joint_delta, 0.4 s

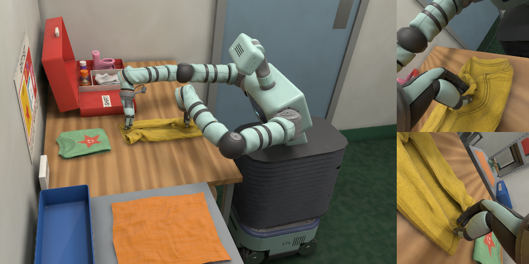R joints 120 31 -63 33 134 -91 -40, 765 -39 806, 19 -8 -98, 0 100 -8, 12, tips 12 27 104, 18 51 106, 3 52 105. L joints 112 53 -61 103 138 -85 -6, 517 2 814, 1 5 -100, 28 96 5, 11, tips 13 -28 104, 17 -51 105, 4 -52 105. Torso joints 30. Base. Camera 917 1317 1671, -27 -79 -55, -96 28 7

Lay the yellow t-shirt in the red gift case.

R486508518516507523491506t500497500i500502500m500502500 L531506473507498469542512t500507501i500495500m500495500 B500500500
